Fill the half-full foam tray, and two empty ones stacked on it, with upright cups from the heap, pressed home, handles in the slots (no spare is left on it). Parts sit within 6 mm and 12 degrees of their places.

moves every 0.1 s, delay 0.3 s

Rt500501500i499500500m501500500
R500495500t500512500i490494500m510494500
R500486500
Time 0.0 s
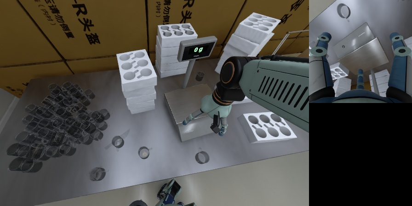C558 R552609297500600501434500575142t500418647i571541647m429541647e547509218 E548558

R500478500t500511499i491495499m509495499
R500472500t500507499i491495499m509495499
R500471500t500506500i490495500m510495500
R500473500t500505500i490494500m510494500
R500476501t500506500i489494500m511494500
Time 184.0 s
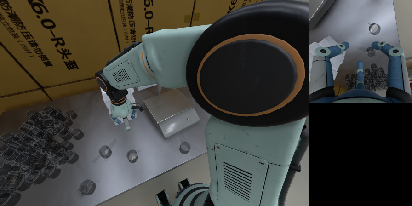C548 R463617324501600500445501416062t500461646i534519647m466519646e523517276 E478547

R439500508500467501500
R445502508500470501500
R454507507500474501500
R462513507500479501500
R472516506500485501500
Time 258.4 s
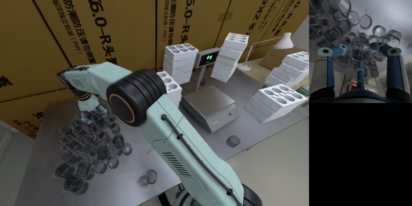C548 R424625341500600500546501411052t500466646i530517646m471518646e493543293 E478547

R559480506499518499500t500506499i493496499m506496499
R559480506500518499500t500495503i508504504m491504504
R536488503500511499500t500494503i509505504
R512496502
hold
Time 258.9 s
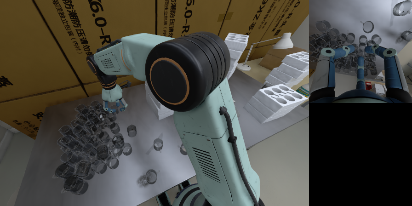C548 R456613344499600500514500401026t500476644i517510643m484510642e515524287 E478547

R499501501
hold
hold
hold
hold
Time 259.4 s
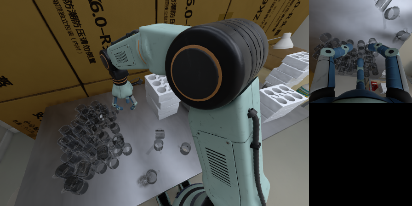C548 R465610345500600500504500400043t500470647i526515646m474515646e521521284 E478547

R507506499500502500500t500493500i506504500m494504500
R515514498500504500500t500485500i513508500m487508500
R523521497500507500500
R527525496500510500500
R533531495500514500500
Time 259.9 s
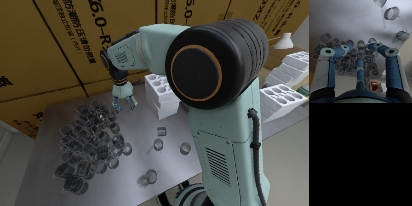C548 R466611345500600500503500400046t500469647i527515646m473515646e521521284 E478547

R537534495500517500500
R538534495500518500500
R536533495500518500500
R532530495500516499500
R529527496500513499500
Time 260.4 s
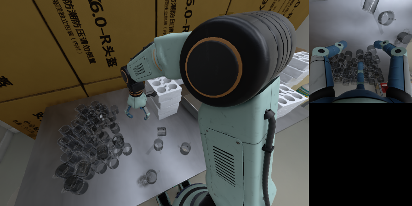C548 R482626343500600500481500402073t500455647i539522646m461522646e526519283 E478547

R524523497500509500500
R520519497501507500500
R517515497501505499500
R512510498500503499500
R506506500
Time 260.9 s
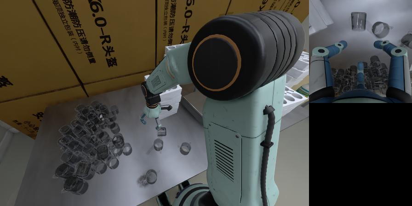C548 R498642340499600499455499410073t500455647i539522646m461522646e529519286 E478547

R502502500
hold
hold
R497507503498499498500t500498500i502501500m498501500
R495515507495499496500
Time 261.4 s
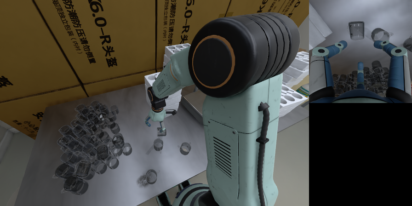C548 R504647340500600500451500413073t500455647i539522646m461522646e530520288 E478547

R493524511493498495500t500498500
R493529511492498494500
R496532507494498495500
R498533503496499497500
R500529499
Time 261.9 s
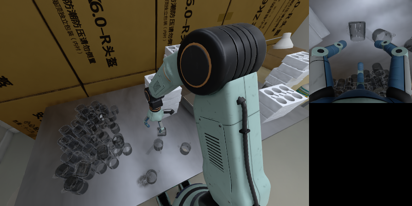C548 R502653342505600493452497412077t500453647i540523646m460523646e526526295 E478547

R502523498
R502517497
R501511498
R501506499
hold
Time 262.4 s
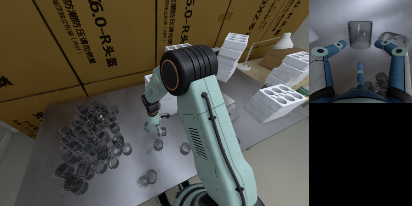C548 R502669343511598486453493412077t500453647i540523646m460523646e519538307 E478547

hold
hold
Rt500511500i491495500m509495500
Rt500504500i495497500m505497500
Rt500504500i497498500m503498500
Rt500501500m504498500
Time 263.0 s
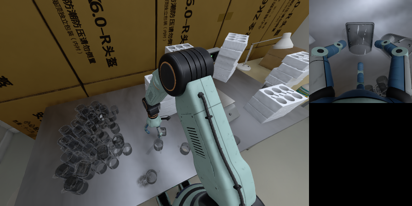C548 R502672343511599487453493412077t500453647i540523646m460523646e518539308 E478547

Rt500504499i496498499
Rt500508498i492495498m508496498
R499496500t500508498i490494498m507496498
R497489500501501500500t500508498i491493498m506496498
R495483501502505501500t500508499
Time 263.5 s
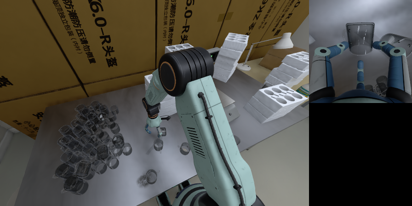C548 R502672343511599487453493412063t500460647i535521646m467519646e518539308 E478547

R493479502504511501500i494491499
R492479504504517501500
R492485506504522500500
R493490507504524500500
R493493506503524500500
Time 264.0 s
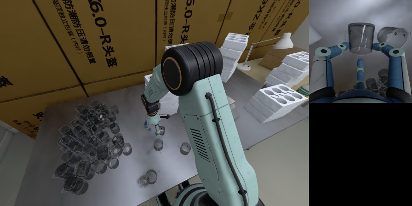C548 R500664344508599490443496418056t500462646i533522646m474515644e520535304 E478547

R494494506503524500500i494490498
R495494506504524501500
R495494505505524501500
R495495504504523501500
R495496504504524501500
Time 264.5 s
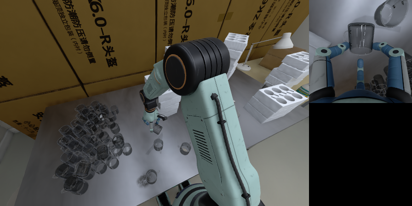C548 R496659347504600494413500451056t500462647i533522647m474515644e521532302 E478547

R495496504505525501500
R495497504505524501500
R496497503505523501500
R496497503506523501500
R495498502507524501500
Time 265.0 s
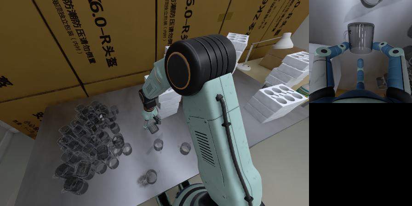C548 R493657350501600502400501495056t500462647i533522647m474515644e521530299 E478547

R495499501507523502500i494489498
R495499502509523502500
R495499501512522501500
R494500500515520501500
R493501499517516500500
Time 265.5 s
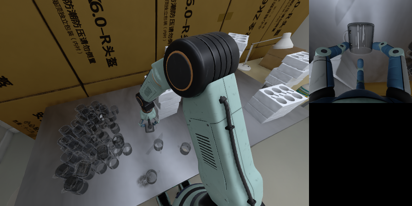C548 R490656351501599514408495538056t500461647i534521647m474515644e521528297 E478547

R493502499518510499500
R492503499519507498500
R492503498521504498500
R493504497524501497500
R494506496525498496500
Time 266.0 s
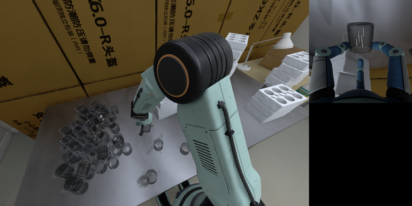C548 R487656352508591541422480559056t500461647i534521647m474515644e516527292 E478547

R495506496525496496500
R497507496525495497500
R499507495523495497500
R499504496515497498500
hold
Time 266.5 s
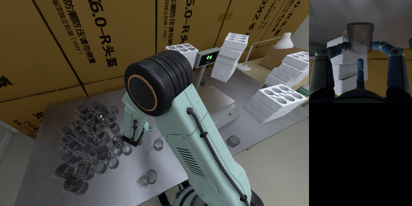C548 R484659351512564576419462545056t500461647i534520647m474515644e503534292 E478547

hold
hold
R501504500501500500500
R500507499502500499500
R500508496502500499500
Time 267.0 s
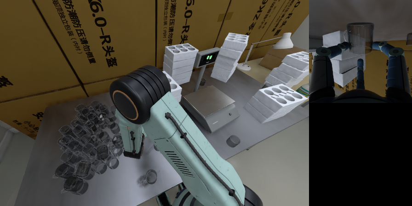C548 R484660350510550586417457535056t500461647i534520647m474515644e493543293 E478547

R499506494502500500500
R499505493
R499504492
R500503492
R500502493
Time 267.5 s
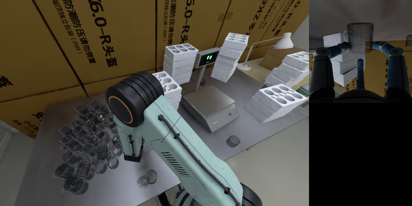C548 R484663348510547588417456533056t500461647i534520647m474515644e490547294 E478547

hold
hold
R500501500
hold
Rt500505499i495493498
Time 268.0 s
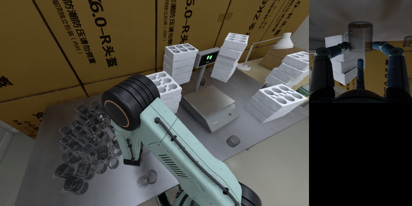C548 R484664345510547588417456533056t500461647i534520647m474515644e488549293 E478547

Rt500502500i498497500
Rt500499500i501500500m499501500
Rt500497500i503501500m497502500
Rt500495500i505502500m495503500
Rt500490500i509504500m487507502
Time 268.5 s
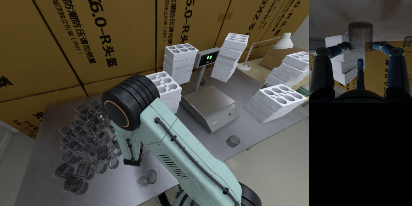C548 R484664345510547588417456533057t500461647i534521647m474515644e487549292 E478547

Rt500493500i506503500m488507502
Rt500497500i503501500m490506502
hold
hold
hold
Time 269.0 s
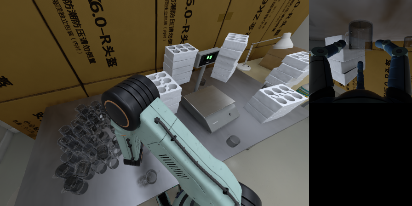C548 R484664345510547588417456533078t500451647i542525647m462522646e487549293 E478547

Rm499501500
hold
R500499500
hold
R500499500
R500497500
R500492501498500500500
R500487502494500500500
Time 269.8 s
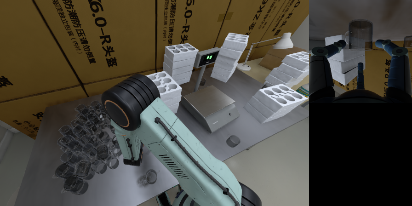C548 R484664345510547588417456533080t500452647i542524647m459524647e488548292 E478547

R500480502486496497500
R500475500479492494500
R501475498475488490500
R501479497474484488500
R499485498477482489500
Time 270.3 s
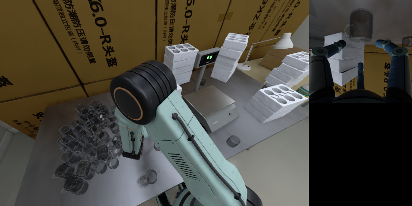C548 R484657346509559580414464536080t500452647i542524647m459524647e496539290 E478547

R498488499480481490500
R499491499483479491500
R500493500485478492500
R500494501487478491500
R500495502487476491500
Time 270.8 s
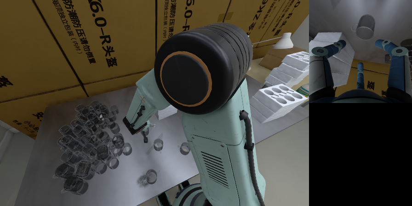C548 R483648343503586551401495515080t500452647i542524647m459524647e517522283 E478547

R500496501487474491500
R500497501487472492500
R500497500487470492500
R500498500488469493500
R500500501489468494500
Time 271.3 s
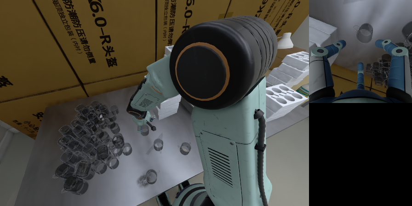C548 R483646343500596530405509470080t500452647i542524647m459524647e522520284 E478547

R500502501490467496500
R500503501492467497500
R500503501493467498500
R500504500492467498500
R500503500494477498500
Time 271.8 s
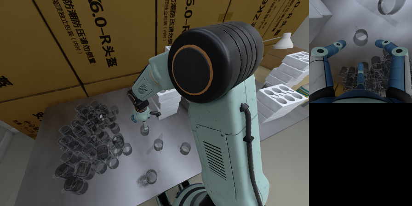C548 R483646343499600509440507420080t500452647i542524647m459524647e522523288 E478547

R500501500498490499500
hold
R500500500
Rt500503500i498499500m502499500
R501507502500503500500t500505500i496498500m504497500
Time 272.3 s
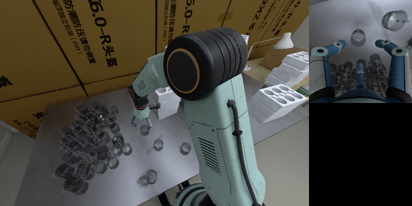C548 R483647343500600500476500403080t500452647i542524647m459524647e521525292 E478547

R501517505500506500500t500505500
R501526506500507500500t500504500i495498500m504497500
R501531505500508500500t500502499i497499499
R501530503500506500500t500506499i493496499m507496499
R501526501t500501500i498499500m501500500
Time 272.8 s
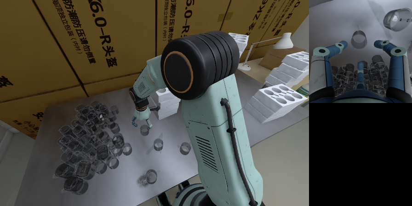C548 R483652345500600500471500404072t500457647i539522647m462522647e519527294 E478547

R500520500
R500515500
R500508500t500499500i501500500
hold
hold
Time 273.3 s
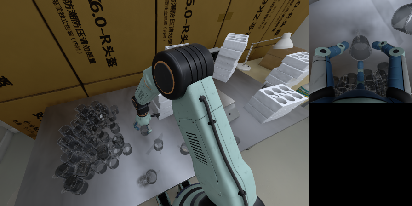C548 R484666346500600499465499406065t500459647i535520647m465520646e515535302 E478547

R500500500
Rt500503500i498499500m502499500
Rt500508500i493496500m507496500
Rt500505499i493496499m506496499
Rt500505500i495497500m504497500
Rt500503500i499499500m501500500
Rt500507499i492495498m508496498
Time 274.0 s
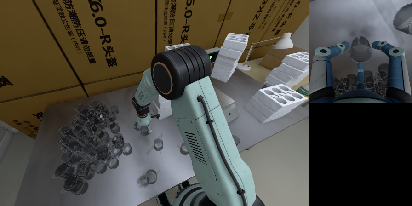C548 R484667346500600500465500406061t500462647i534519647m466520647e514536303 E478547

Rt500513496i484491494m516491495
Rt500516494i479488491m521488492
Ri480489492
R500492500
R500480500t500514495
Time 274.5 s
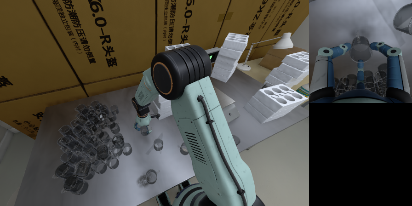C548 R484667346500600500465500406053t500466647i530517647m470518646e514536303 E478547

R500467500
R500459500
R500449500
R500441500500500500500
R506439498500501500500
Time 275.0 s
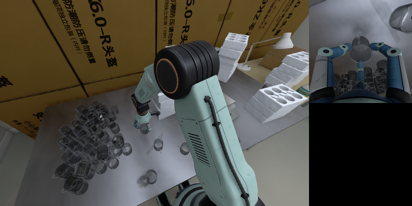C548 R484659346500600500465500406052t500467646i529517646m470518646e517532299 E478547

R515440495500504500500
R531451492500508500500
R547464490499511500500
R557476490499513499500
R562483492499515499500
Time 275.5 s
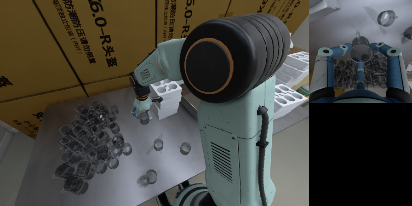C548 R487628345500600501462500407052t500467646i529517646m470518646e528519284 E478547

R564488494499515499500
R566490497500516499500
R565491499500516499500
R564491501499516499500
R566491505499516499500
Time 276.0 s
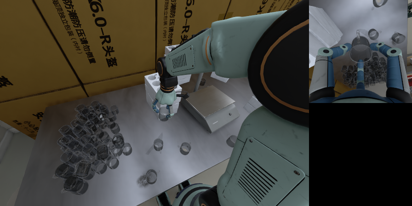C548 R517615340499600500441499420052t500467646i529517646m470518646e541511268 E478547

R566492508500516499500
R564492510500515498500
R565492512500516498500
R563492514500516499500
R563493517500516499500
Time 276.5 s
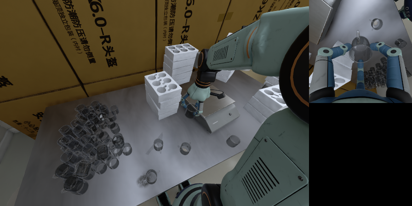C548 R552610341498600500420499440052t500467646i529517646m470518646e544510264 E478547

R559494519499514499500
R553494519499513499500
R547494519500512498500
R539495517501510498500
R530497514500508499500
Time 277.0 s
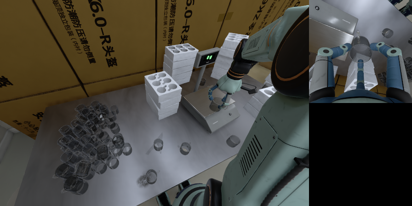C548 R585605349499600500406499466052t500467646i529517646m470518646e552513276 E478547

R523498511500506500500
R515498508
R506499503501501499500
hold
hold
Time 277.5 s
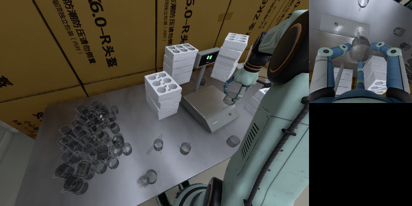C548 R605602358499600500402499483052t500467646i529517646m470518646e561518287 E478547

hold
B500499500
B500496500
B500493500
B500490500
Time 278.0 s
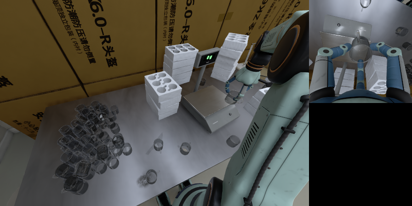C548 R606602358500600500401500483052t500467646i529517646m470518646e562518287 E478547

B500486500
B500483500
B500480499
B500478499
Rt500514496m521490492 B501475500
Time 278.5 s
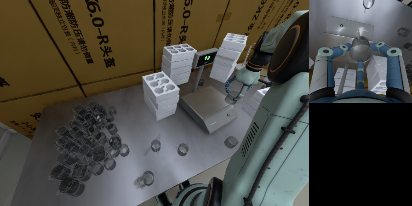C548 R606602358500600500401500483052t500467646i529517646m470518646e561518287 E478547

B501472500
B500470499
B500468499
B500466500
B500464500
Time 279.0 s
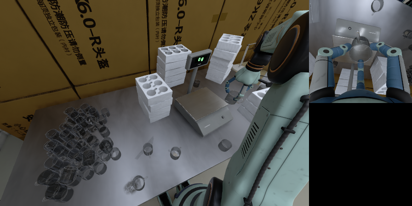C548 R606602358500600500401500483052t500467646i529517646m470518646e561518286 E478547

B500463499
B501462499
B501462499
B500461499
B500461499
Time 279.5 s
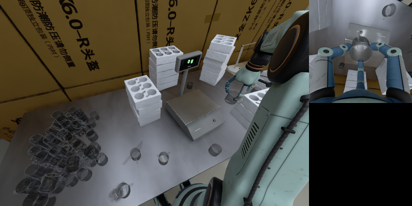C548 R606602358500600500401500483052t500467646i529517646m470518646e560518286 E478547

B500460500
B501461500
B501463499
B500463499
B500465500
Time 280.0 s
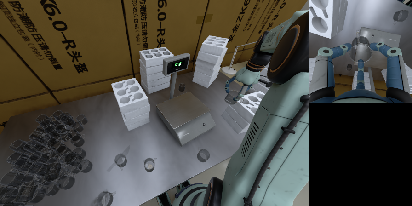C548 R606602358500600500401500483052t500467646i529517646m470518646e560518286 E478547

B500466500
B500468499
Ri480490493m520489492 B500470499
B501472500
B501475500
